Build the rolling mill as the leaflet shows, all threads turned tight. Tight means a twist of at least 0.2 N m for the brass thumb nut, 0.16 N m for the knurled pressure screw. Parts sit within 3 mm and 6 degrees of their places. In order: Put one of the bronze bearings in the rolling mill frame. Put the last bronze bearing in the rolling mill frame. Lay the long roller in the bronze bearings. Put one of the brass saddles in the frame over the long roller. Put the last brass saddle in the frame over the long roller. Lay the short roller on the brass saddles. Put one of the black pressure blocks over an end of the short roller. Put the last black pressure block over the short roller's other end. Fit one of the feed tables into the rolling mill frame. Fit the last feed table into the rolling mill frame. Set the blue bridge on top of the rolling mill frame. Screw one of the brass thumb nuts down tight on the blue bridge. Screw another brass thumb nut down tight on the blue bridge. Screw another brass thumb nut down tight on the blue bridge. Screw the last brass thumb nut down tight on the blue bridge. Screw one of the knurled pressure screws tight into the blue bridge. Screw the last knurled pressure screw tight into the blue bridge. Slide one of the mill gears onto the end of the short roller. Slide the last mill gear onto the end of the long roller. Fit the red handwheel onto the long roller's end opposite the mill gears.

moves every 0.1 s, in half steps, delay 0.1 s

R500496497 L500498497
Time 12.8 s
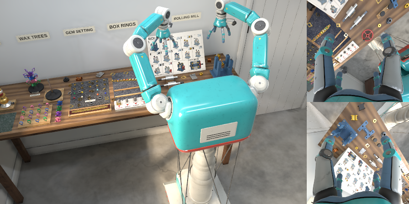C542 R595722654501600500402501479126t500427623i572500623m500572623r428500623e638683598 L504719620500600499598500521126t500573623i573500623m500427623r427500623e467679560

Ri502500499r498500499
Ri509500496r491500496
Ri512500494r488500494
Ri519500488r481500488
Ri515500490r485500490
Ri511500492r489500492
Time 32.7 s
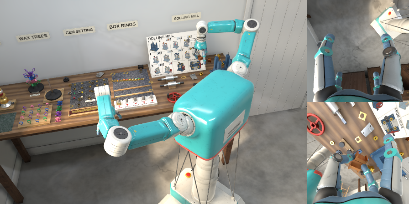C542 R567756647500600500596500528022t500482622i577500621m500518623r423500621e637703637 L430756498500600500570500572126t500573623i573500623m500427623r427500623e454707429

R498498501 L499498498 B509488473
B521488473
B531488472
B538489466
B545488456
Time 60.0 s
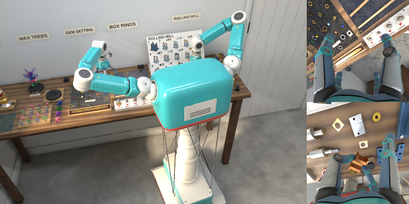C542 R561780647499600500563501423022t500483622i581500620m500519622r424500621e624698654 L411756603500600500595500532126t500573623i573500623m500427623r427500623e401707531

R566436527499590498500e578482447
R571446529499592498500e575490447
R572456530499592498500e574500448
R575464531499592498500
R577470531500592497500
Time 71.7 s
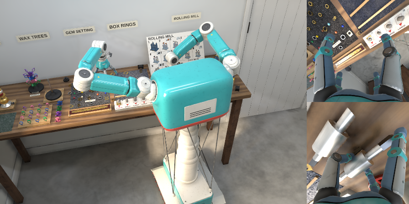C542 R518804641500600500518500402031t500480623i593500611m500525623r407500611e578716660 L411756603500600500595500532126t500573623i573500623m500427623r427500623e401707531

R511388501
R528386506i494500504r506500505
R545398513
R563412519
R576424522r508500506
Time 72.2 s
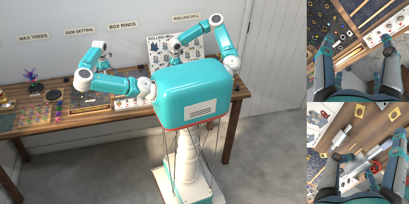C542 R525778643500600500518501402031t500480623i593500611m500525623r407500612e590702658 L411756603500600500595500532126t500573623i573500623m500427623r427500623e401707531

R585436525
R592446527e603480483
R593452529e604486477
R596458529e604496475
R599466529e605504469
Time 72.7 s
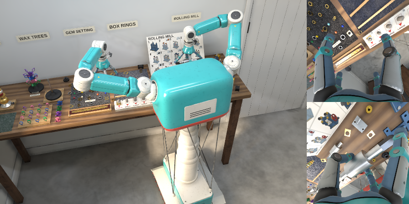C542 R549764651500600500519500402032t500480623i593500611m500525623r408500613e617696654 L411756603500600500595500532126t500573623i573500623m500427623r427500623e401707531

R599472529e601510464
R599476529e596514458
R599478529e593518453
R602482530500500500500e586522448
R602486530e579524446
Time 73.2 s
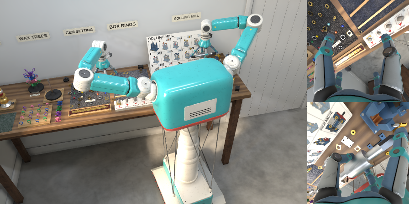C542 R577759659499600500518500402032t500480623i593500611m500525623r409500613e645699644 L411756603500600500595500532126t500573623i573500623m500427623r427500623e401707531

R603492531e571526445
R602494530
R599500529
R595508528
R576516522
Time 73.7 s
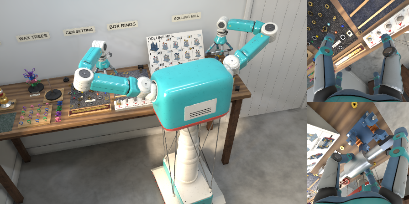C542 R604760667499600500518500402032t500480623i593500611m500525623r409500613e663707629 L412756603500600500595500532126t500573623i573500623m500427623r427500623e401707531

R549518515
R522508506
hold
hold
hold
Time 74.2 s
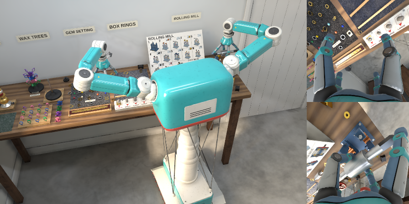C542 R613764670500600500518500402032t500480623i593500611m500525623r409500613e668710623 L412756603500600500595500532126t500573623i573500623m500427623r427500623e401707531

R499492498
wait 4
R498492497
hold
hold
hold
R498518501502500496500
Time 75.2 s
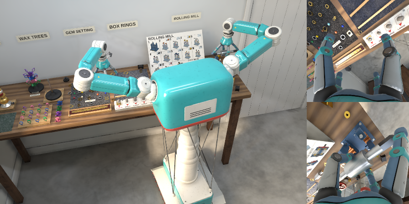C542 R613764670500600500518500402032t500480623i593500611m500525623r409500613e668710623 L412756603500600500595500532126t500573623i573500623m500427623r427500623e401707531

R497546502501500492500
R497562502501500489500
R498566501503500490500
R500562497501500492500
R501552494502500493500e488504520
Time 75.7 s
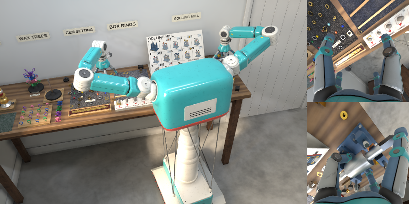C542 R613780671507600501518500402032t500480623i593500611m500525623r409500613e666712628 L412756603500600500595500532126t500573623i573500623m500427623r427500623e401707531

R499532498502500496500
R497514500
R498506497
R496502495
R498502497500500503500
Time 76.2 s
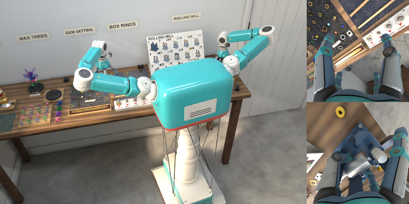C542 R612788671510599502518500402032t500480623i593500611m500525623r409500613e664713631 L412756603500600500595500532126t500573623i573500623m500427623r427500623e401707531

R499502498499500506500
R500504497497500510500
R502506499497500515500t500529480i495500504m500456465
R503506500498500514500
R503504500500500510500
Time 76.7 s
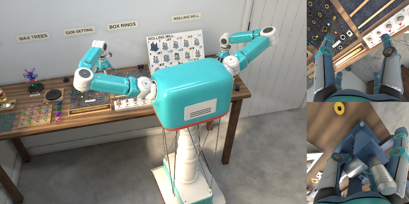C542 R613792671501600500518499402032t500480623i593500611m500525623r409500613e666714630 L412756603500600500595500532126t500573623i573500623m500427623r427500623e401707531

R502502499499500506500
R502498499
R500498497
hold
hold
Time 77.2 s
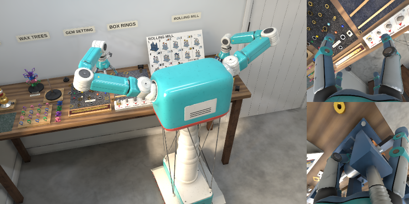C542 R613793671498600499519500402031t500480623i594500610m500525623r409500613e667714629 L412756603500600500595500532126t500573623i573500623m500427623r427500623e401707531

R502502499t500516492i497500502m500473487r503500502
Rt500501500i500500501m500499500r499500500
R500502497t500498500m500501500
Rt500498500m500502500
Rt500497499m500503499r501500501
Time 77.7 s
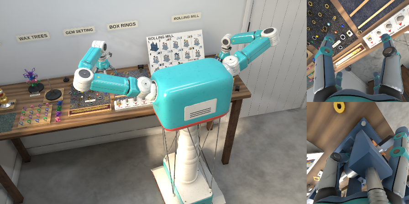C542 R613793671497600499518500402036t500478623i595500610m500527624r408500612e667714629 L411756603500600500595500532126t500573623i573500623m500427623r427500623e401707531

R502496499t500491500i500500501m500507500r499500500
R502468499t500484500i501500499m500513499r499500499
R500436500m500510500r496500496
R499410498i501500499r496500497
R499396498i503500497
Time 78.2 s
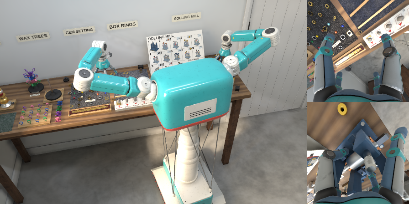C542 R613785671498600499518500402062t500462623i593500611m500538623r408500612e667713627 L411756603500600500595500532126t500573623i573500623m500427623r427500623e401707531

R500390500500502500500
R499394506500508500500
R499412528500538500500r499500499
R499438557497570500500e472480532
R498474575496590498500e463482544
